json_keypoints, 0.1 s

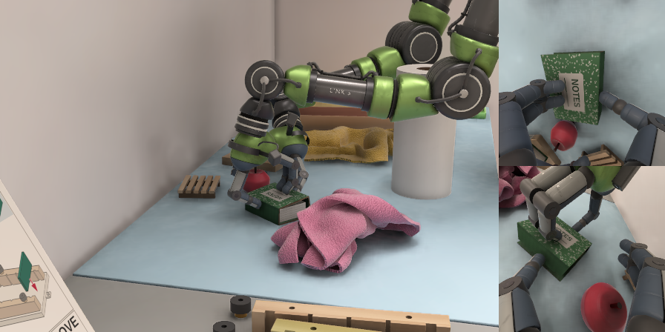R 538 183 50, 30 84 -44, 91 -12 39, 111, tips 0 -65 145, 12 63 147, -12 63 147. L 518 246 32, -29 -21 -93, 76 54 -36, 44, tips 0 31 129, 12 -30 130, -12 -30 130. Base. Camera 372 1554 504, 14 -95 -29, -99 -14 -1
{"right": {"points": [501.4, 82.2, 103.8, 478.0, 191.5, 25.1, 597.4, 175.4, 75.8], "thumb": [0.0, -65.2, 144.7], "index": [11.5, 62.8, 146.6], "middle": [-11.5, 62.6, 146.7]}, "left": {"points": [552.6, 270.9, 143.8, 542.5, 263.2, 20.2, 493.7, 228.5, 43.0], "thumb": [0.0, 31.1, 129.4], "index": [11.5, -30.0, 130.4], "middle": [-11.5, -30.1, 130.2]}, "base": [0.0, 0.0, 0.000]}

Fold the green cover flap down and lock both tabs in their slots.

{"right": {"points": [502.5, 83.6, 100.6, 481.6, 193.1, 22.8, 598.1, 176.2, 72.9], "thumb": [0.0, -62.1, 145.3], "index": [11.5, 63.5, 146.5], "middle": [-11.5, 63.3, 146.5]}, "left": {"points": [547.8, 267.4, 141.7, 540.1, 261.2, 18.3, 493.1, 227.8, 37.9], "thumb": [0.0, 28.0, 128.7], "middle": [-11.5, -29.9, 130.2]}, "base": [0.1, 0.0, 0.000]}
